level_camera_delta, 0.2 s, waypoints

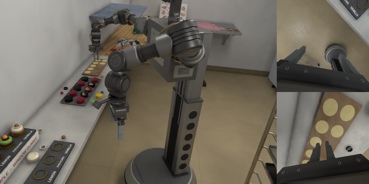R -310 727 1905, 0 100 -1, 88 0 47, 18. L -54 598 799, 0 100 0, -31 0 95, 110. Base. Camera 1644, 3 47 88, 100 -6 0

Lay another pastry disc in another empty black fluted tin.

R494505596501500500499 L500500500 B500500500
